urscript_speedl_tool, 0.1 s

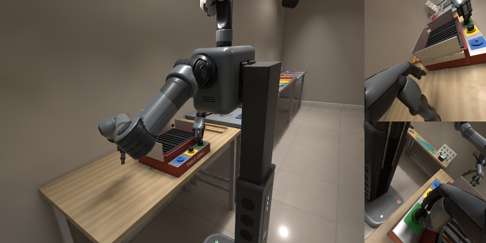R 87 543 1184, 1 100 0, -44 0 -90, 22, tips 13 27 123, 25 65 125, 6 67 124, -14 43 56. L -313 488 911, 0 100 0, -2 0 -100, 96, tips 17 13 122, 29 -105 124, 6 -107 125, -13 -40 66. Base. Camera 656, -2 33 94, 100 6 0

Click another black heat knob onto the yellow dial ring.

speedl(in_tool([-0.011, -0.015, -0.196, 0.00, 0.00, 0.00]), a=5) # right
rq_move(175) # right
set_thumb([0.000, -0.064, -0.001]) # right
set_index([0.010, 0.050, 0.000]) # right
set_middle([0.000, 0.048, -0.001]) # right
set_ring([0.000, -0.005, 0.014]) # right
speedl(in_tool([0.000, 0.000, 0.000, 0.00, 0.00, 0.00]), a=5) # left
rq_move(0) # left
set_thumb([0.000, 0.000, 0.000]) # left
set_index([0.000, 0.000, 0.000]) # left
set_middle([0.000, 0.000, 0.000]) # left
set_ring([0.000, 0.000, 0.000]) # left
set_base([0.000, 0.000, 0.00])
